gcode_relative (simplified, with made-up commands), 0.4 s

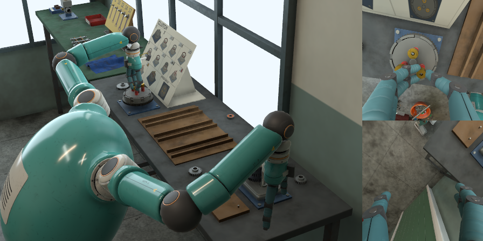R 430 -475 224, 0 1 -100, 65 76 1, 126, tips 0 -75 146, 12 74 147, -12 74 147. L 345 601 106, 0 0 -100, 22 -98 0, 8, tips 0 13 145, 12 -12 146, -12 -12 146. Base. Camera -112 -1412 1070, 27 83 -49, 94 -33 -4

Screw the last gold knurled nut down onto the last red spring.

T2 G91 G1 X-2.1 Y0.4 Z-0.2 A0.1 B0.0 C-47.6 S0.0
